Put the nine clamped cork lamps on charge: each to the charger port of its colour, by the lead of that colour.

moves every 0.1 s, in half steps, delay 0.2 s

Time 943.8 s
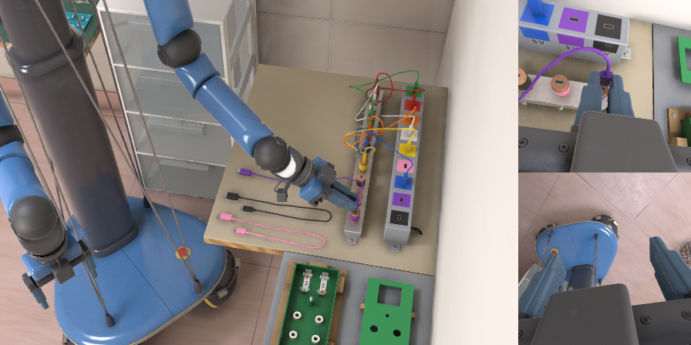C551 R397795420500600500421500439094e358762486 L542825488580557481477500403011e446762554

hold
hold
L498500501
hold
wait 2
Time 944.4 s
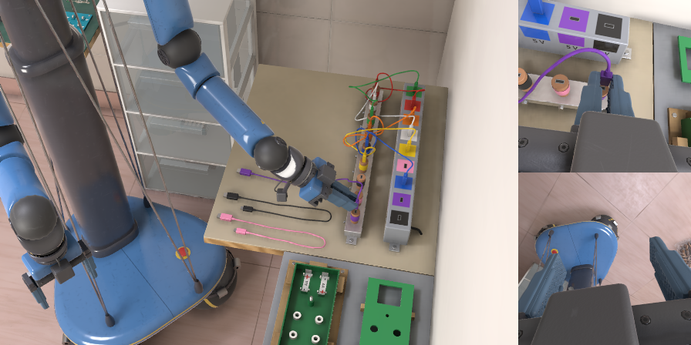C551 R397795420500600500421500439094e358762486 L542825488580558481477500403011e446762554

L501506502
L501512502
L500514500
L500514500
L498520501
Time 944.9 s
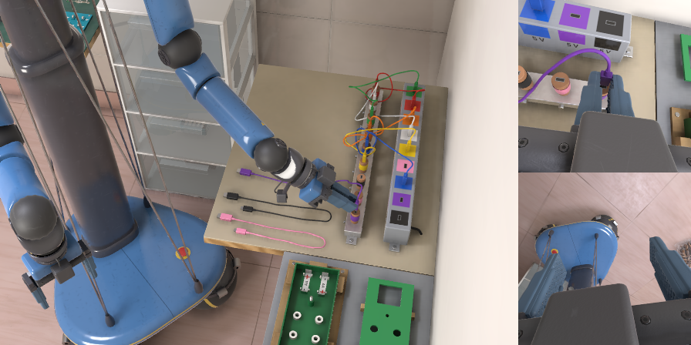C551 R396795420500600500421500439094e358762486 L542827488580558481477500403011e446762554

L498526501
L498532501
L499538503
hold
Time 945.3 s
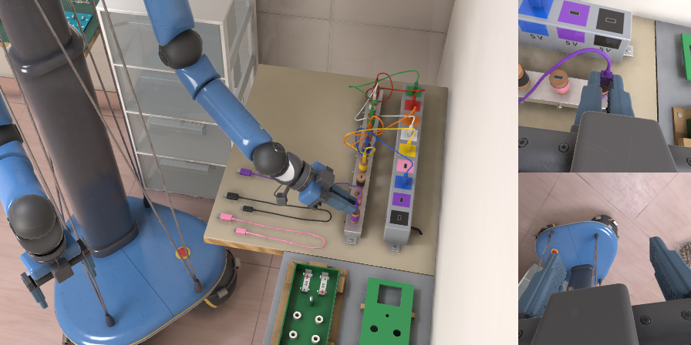C551 R396795420500600500421500439094e358762486 L542829488581556481478500403011e447761552

L499526503
L499512503
L499498503503500507500
L499494503
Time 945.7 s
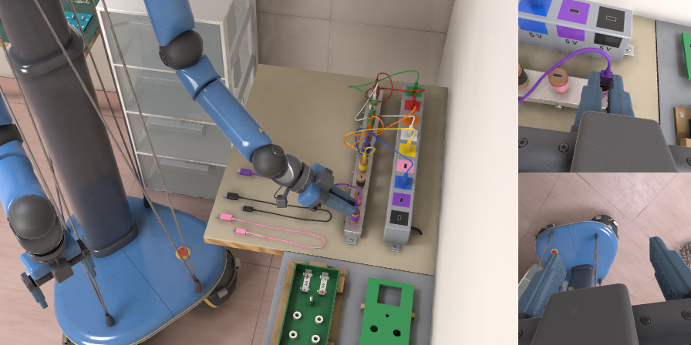C551 R396795421500600500421500439094e358762486 L542830488582554481477499403011e447761552

hold
L500494500
hold
L498498501500500500500
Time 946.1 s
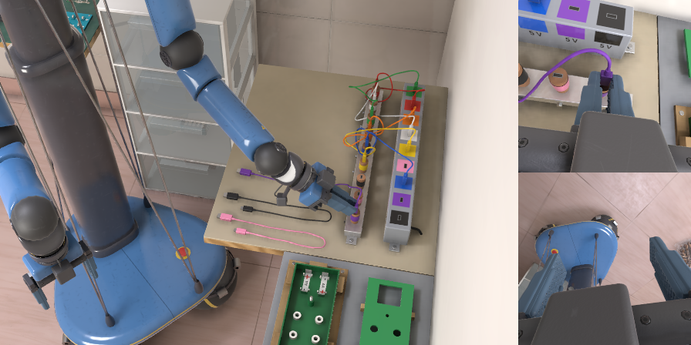C551 R397795420500600500421500439094e358762486 L542830488580558481477500403011e447762553

hold
hold
hold
L498498501
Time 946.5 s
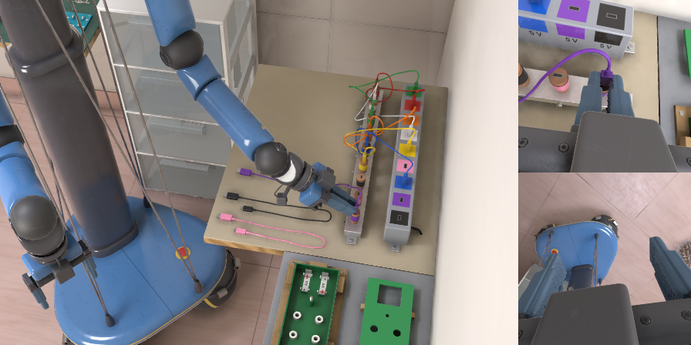C551 R397795420500600500421500439094e358762486 L542830488579558481477500403011e447762553

hold
hold
hold
L498498501500500500510
L498498501500500500509
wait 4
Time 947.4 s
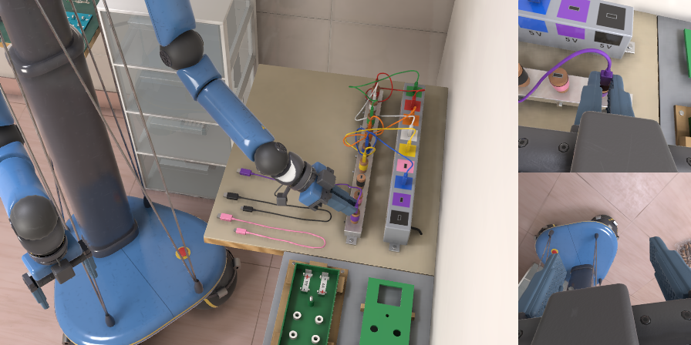C551 R397795420500600500421500439094e358762486 L542830488579558481477500403011e447762553

hold
L493492503
L478480506
L467472509502500510500
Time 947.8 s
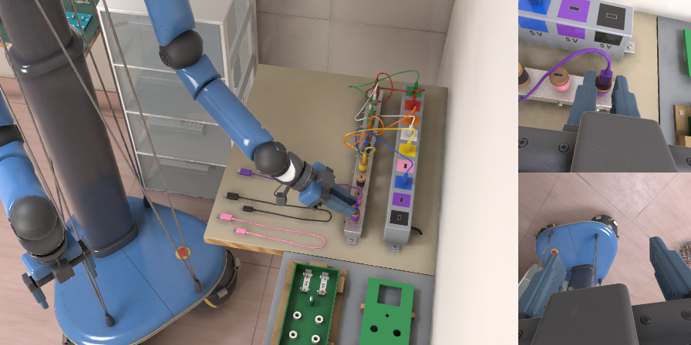C551 R396795420500600500421500439094e358762486 L542830488579558481477500403020e447762553

L464466508507500528500
L458466505511500541500
L449468500512500549500
L440472495514502553500
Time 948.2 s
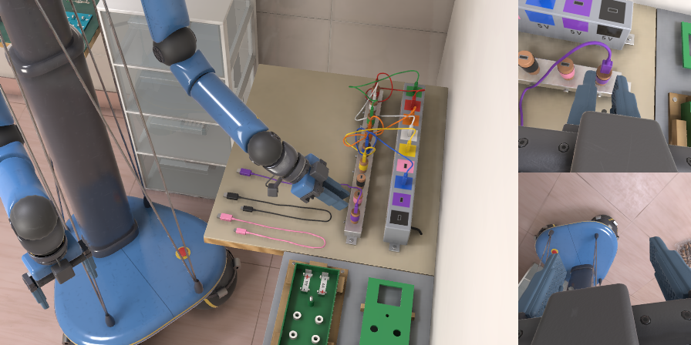C551 R396795420500600500421500439094e358762486 L536824490574566483478500403020e442763557

L431478491514502553500
L422488489514502553500
L413498488515502555500
L407508486515500555500
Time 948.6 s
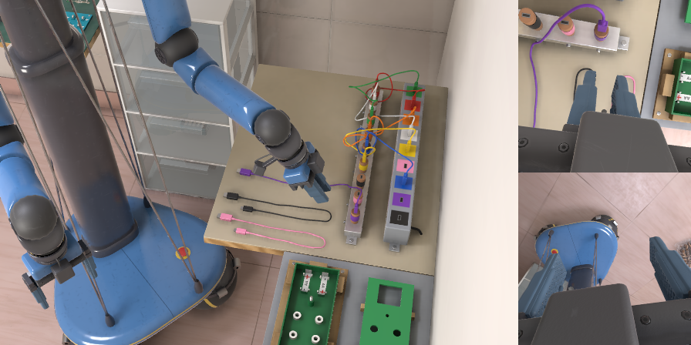C551 R397795420500600500421500439094e358762486 L523818489544589490476500403020e444762555

L403520486514500553500
L406534485514500553500
L414544486515500555500
L430548489513500551500
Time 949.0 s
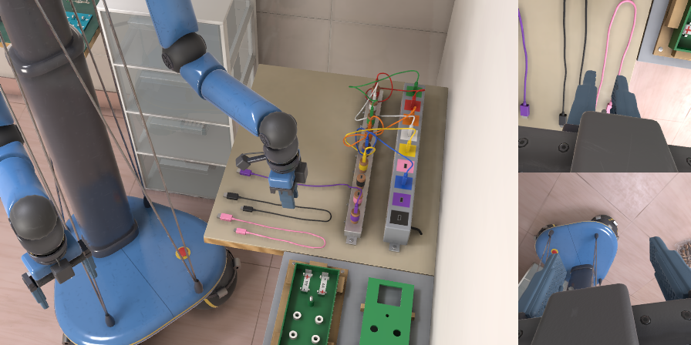C551 R396795420500600500421500439094e358762486 L503819486506600499475500403020e449761548

L452548492512500543500
L471540494509500533500
L486528498505500524500
L496516500502500514500
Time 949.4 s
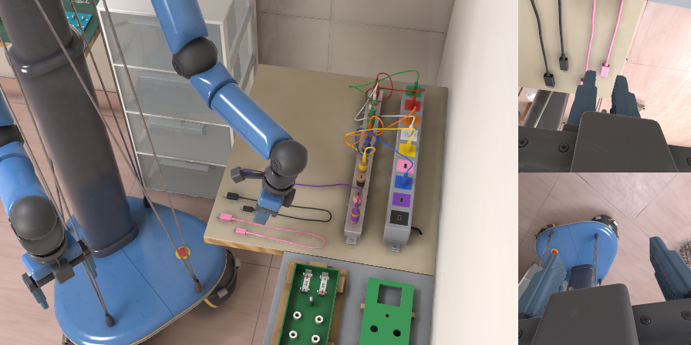C551 R396795420500600500421500439094e358762486 L488830483469595509474500403020e457757539

hold
L499500503501500502500
hold
L500500500
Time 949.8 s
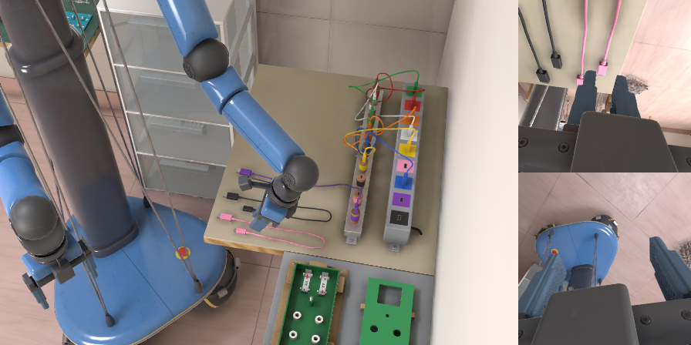C551 R397795420500600500421500439094e358762486 L486834483458590511474500403020e462754534

L490510502502500504500
L473524508502500510500
L463534511503500516500
L461540512506498522500
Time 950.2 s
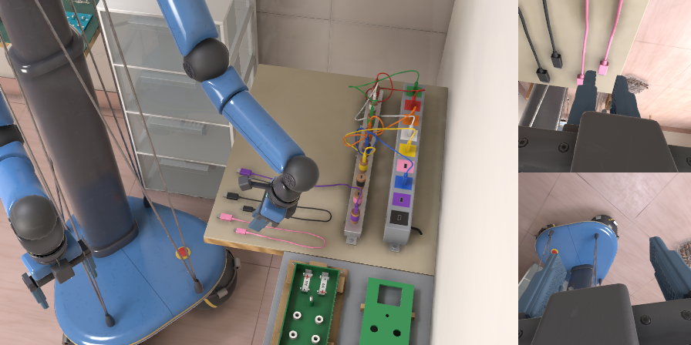C551 R396795420500600500421500439094e358762486 L485834483457590512474500403020e462753533

L469534510506498517500
L483524506
L490516502
hold
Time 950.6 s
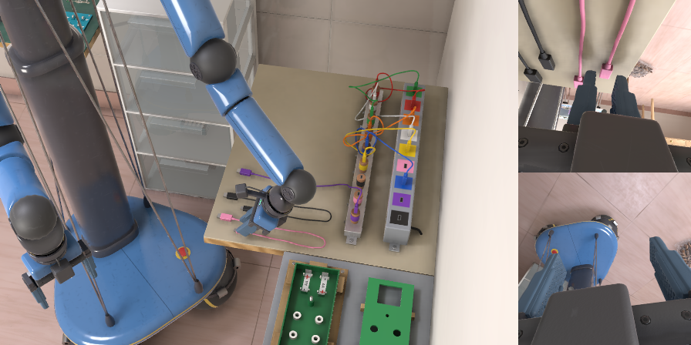C551 R396795420500600500421500439094e358762486 L477843486445582515475500403020e467749527

hold
hold
L501500502500500500480
hold
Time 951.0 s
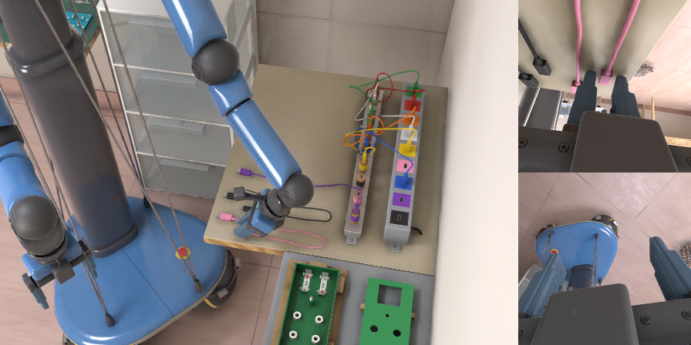C551 R396795420500600500421500439094e358762486 L476845486445582515475500403020e468748526

hold
hold
hold
hold
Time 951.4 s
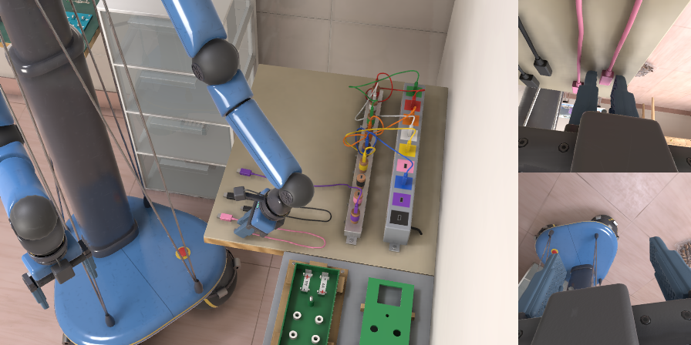C551 R397795420500600500421500439094e358762486 L476845486445582515475500403018e468748526

hold
L500494500497500495500
L502482499496500486500
L505470502495500480500
L515458504493500472500
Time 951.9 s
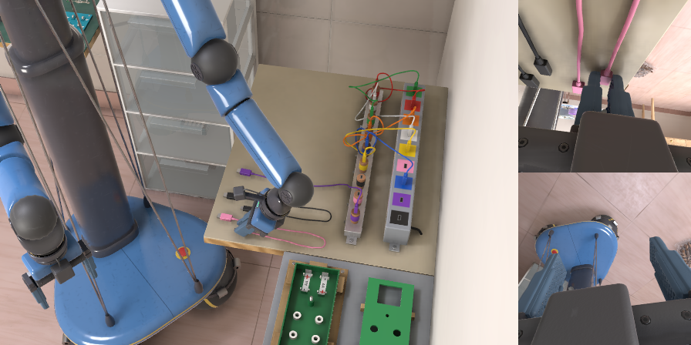C551 R397795420500600500421500439094e358762486 L476844486446583514475500403011e466750528

L528452509493500466500
L547450511489500459500
L566450513488498452500
L581452517488498451500
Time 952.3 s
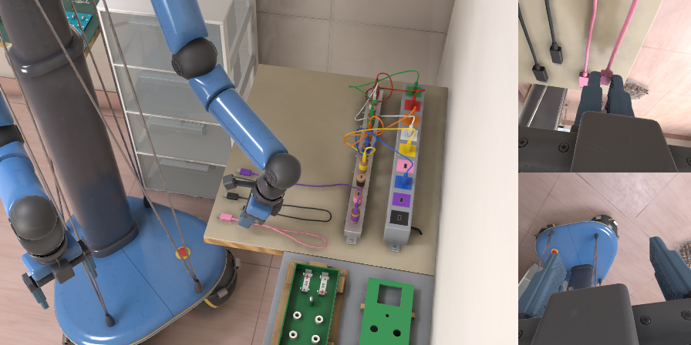C551 R396795420500600500421500439094e358762486 L479837486461591511475501403011e454758541

L591458519488500451500
L597464518488500451500
L600472519488498451500
L600480519489498450500
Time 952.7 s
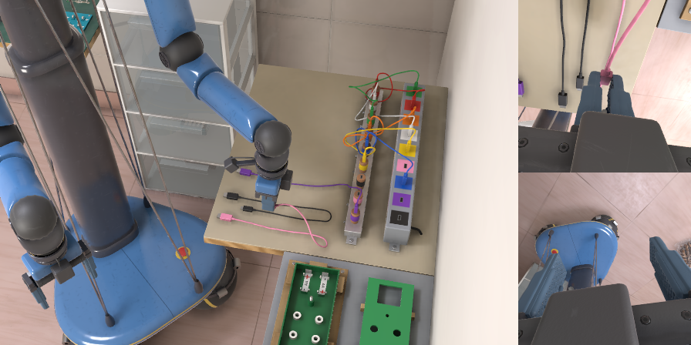C551 R397795420500600500421500439094e358762486 L496826490499600501476500403011e446762552

L597484518489500450500
L592492516487500449500
L583500516487500449500
L571508515487500449500
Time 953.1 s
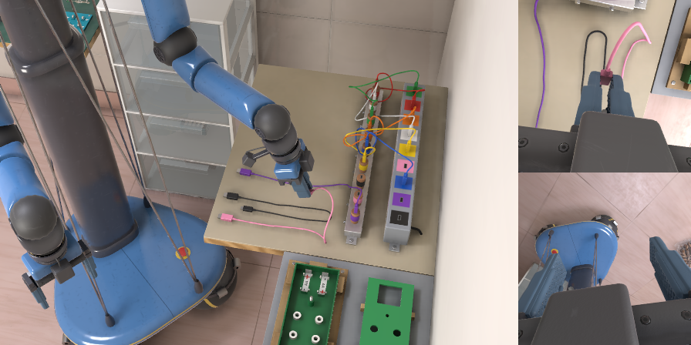C551 R396795420500600500421500439094e358762486 L517821495535593493477501403011e443763557

L560516514488498451500
L545520510490498456500
L529522504492500464500
L517526503493502477500
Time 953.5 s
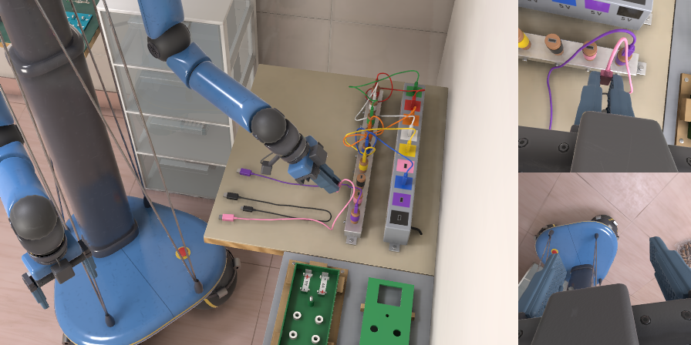C551 R396795420500600500421500439094e358762486 L533822498567573485478500402011e439763562

L514524502496502486500
L520514504
L526506508
L528500509
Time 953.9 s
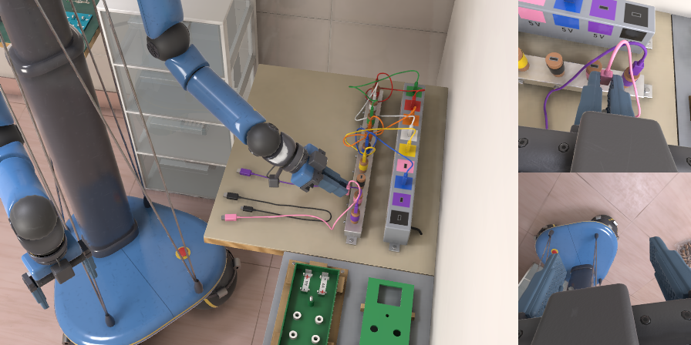C551 R396795420500600500421500439094e358762486 L538827499580558482478500403011e439763562

L526498508
L521500508
L516500506
L503498501
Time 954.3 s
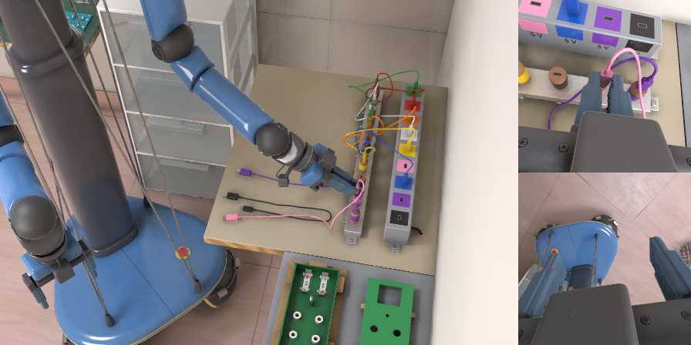C551 R397795420500600500421500439094e358762486 L544827501580557482478500403011e442763560

L492498497
hold
hold
hold
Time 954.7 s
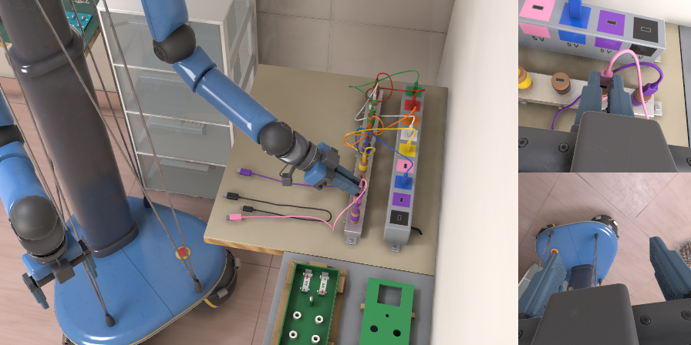C551 R397795420500600500421500439094e358762486 L545827501580558482478500403011e442763559

hold
hold
L500504500
L500510500
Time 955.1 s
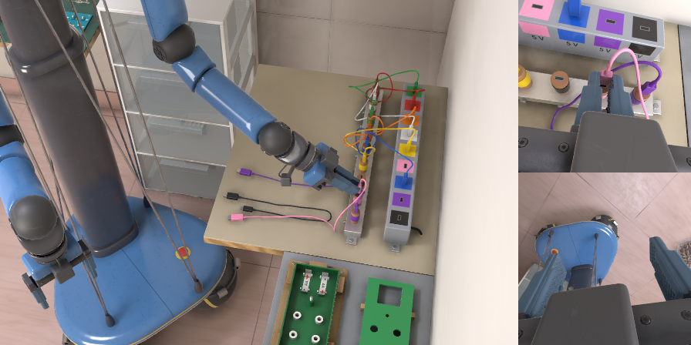C551 R397795420500600500421500439094e358762486 L545827501580557482478500403011e442763559

L500516500
L500520500
L500520500
hold
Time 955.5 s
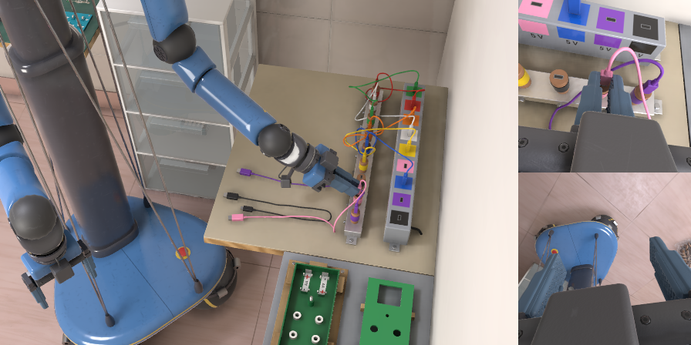C551 R396795420500600500421500439094e358762486 L545829501580557482478500403011e443763559

L501518502502500504500
hold
hold
L501520502
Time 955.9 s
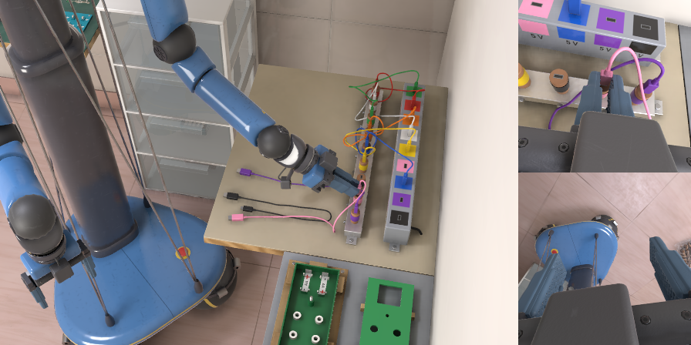C551 R396795421500600500421500439094e358762486 L545829501581555482478500402011e443763559

L501524502
L501532502
L500534500
hold
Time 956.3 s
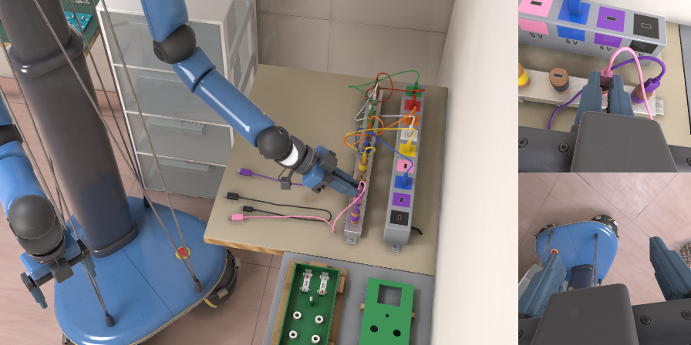C551 R396795421500600500421500439094e358762486 L545830501581555481478500403011e443763558

L501528502
L501514502
L501500502
L500498500
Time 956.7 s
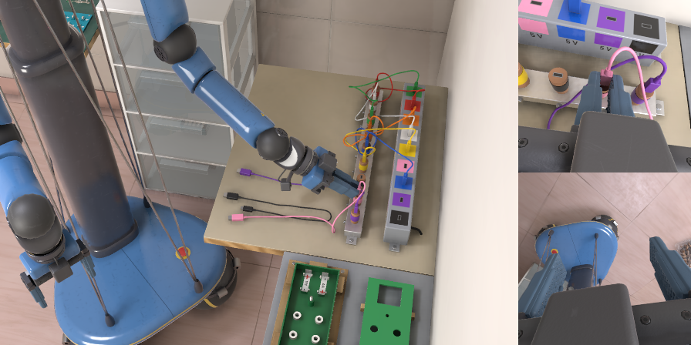C551 R396795421501600500421500439094e358762486 L545830501582554481478500402011e444762558

L500496500
hold
hold
L498498501
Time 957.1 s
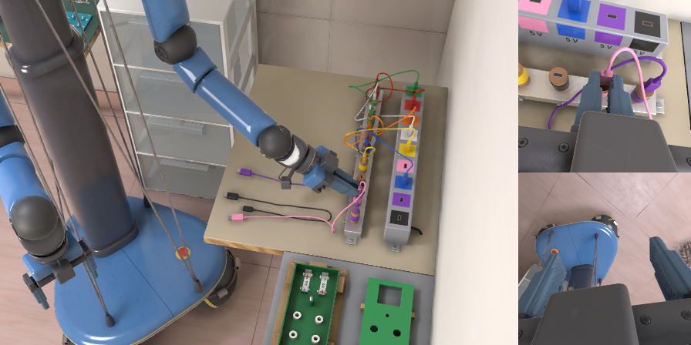C551 R397795420500600500421500439094e358762486 L545830501580557482478500403011e443763559

hold
hold
hold
L498498501500500500515
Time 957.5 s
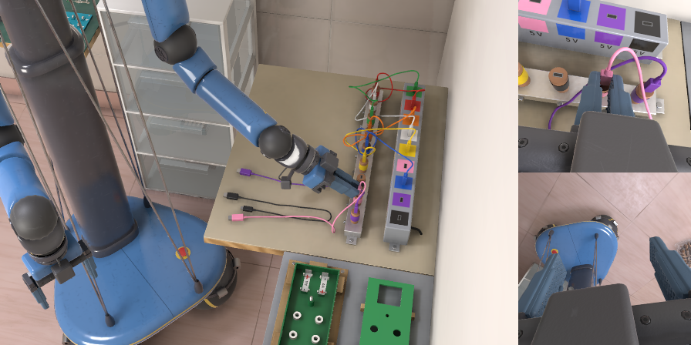C551 R397795420500600500421500439094e358762486 L545830501580557482478500403011e443763559

hold
hold
hold
hold
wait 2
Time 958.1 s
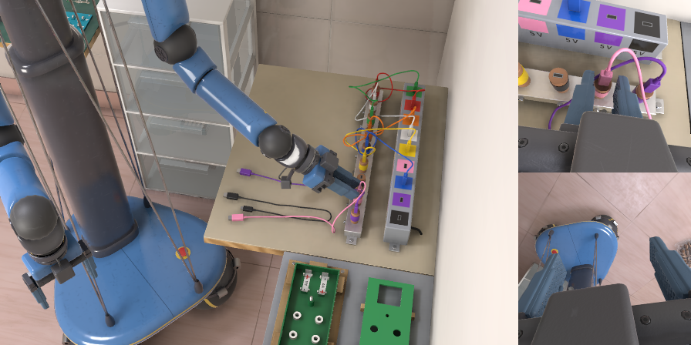C551 R397795420500600500421500439094e358762486 L545830501580557482478500403026e443763559

L488490503
L474478506
L466470507502498514500
L463468506504494531500
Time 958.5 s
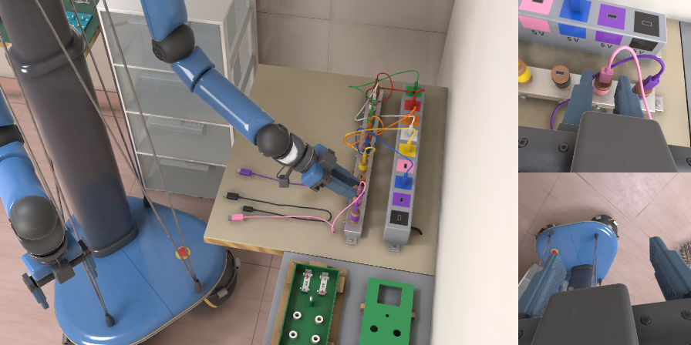C551 R397795420500600500421500439094e358762486 L543828501580557482478500402026e442763560

L455468504504492545500
L445468500505492553500
L433472494506494555500
L422480490506494555500
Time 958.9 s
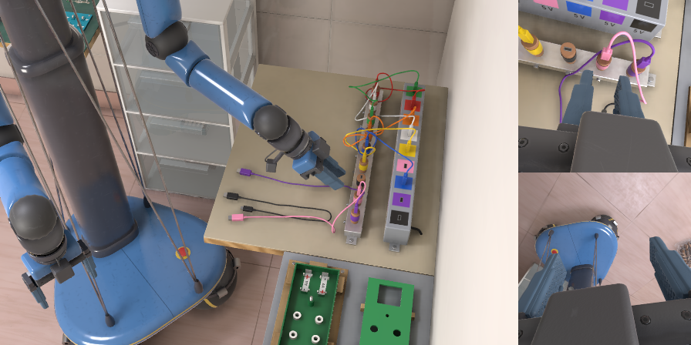C551 R396795420500600500421500439094e358762486 L534821503564576487483497402026e438763563

L411490489507492557500
L402498489505492557500
L396512487504492556500
L393524484507492557500
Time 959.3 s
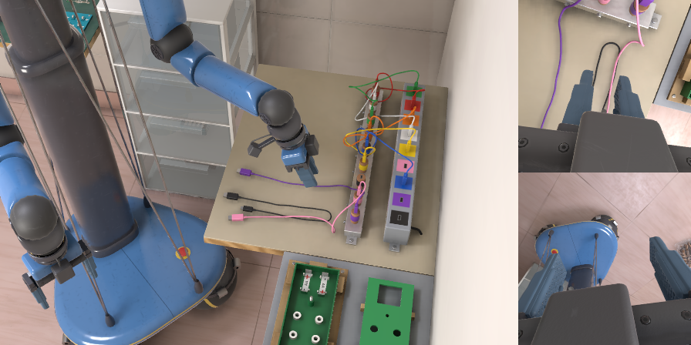C551 R397795420500600500421500439094e358762486 L516817500529596493489495401026e441763560

L397536484507492557500
L405544486506492555500
L426548489506492550500
L448546494505492544500
